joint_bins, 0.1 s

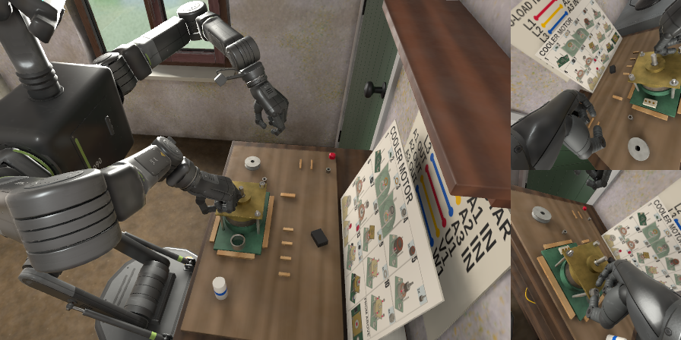R joints 122 24 -121 134 57 -63 94, 365 -46 103, 5 -12 -99, 90 43 -1, 9, tips 17 30 107, 18 65 108, 6 44 74, -10 40 66, -21 39 59. L joints 109 64 -101 117 86 -56 22, 455 206 164, 0 0 -100, -82 57 0, 9, tips 17 -30 106, 18 -64 108, 6 -43 74, -10 -40 66, -22 -39 60. Torso joints 290. Base. Camera 546 -530 744, -13 70 -70, 99 15 -3

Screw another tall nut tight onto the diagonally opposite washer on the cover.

133 134 119 123 136 159 86 25 128 128 128 128 128 128 128 128 128 128 128 128 128 128 128 128 128 128 128 128 128 128 24 128 128 128 128 128 128 128 128 128 128 128 128 128 128 128 128 128 128 128
